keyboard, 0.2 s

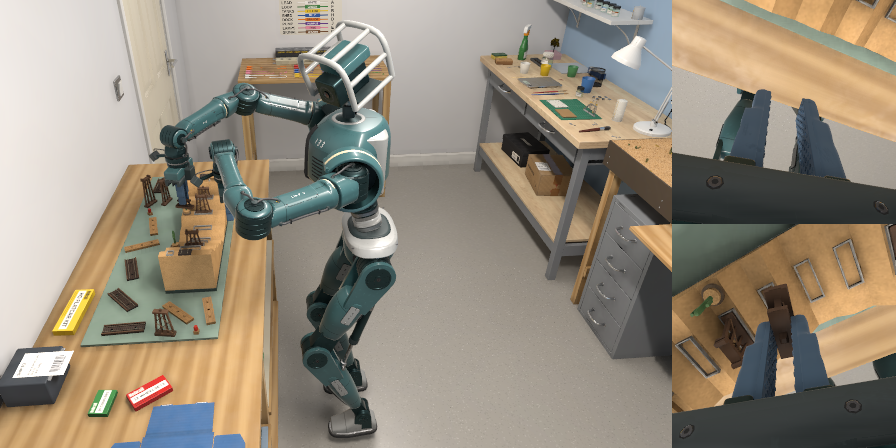R -474 840 1457, -1 100 1, 16 0 99, 13. L -318 846 1377, -1 100 2, -24 -2 97, 22. Base. Camera 1047, 0 54 84, 100 0 0

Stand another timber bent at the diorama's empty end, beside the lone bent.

R> x5 B -1 2 6.0
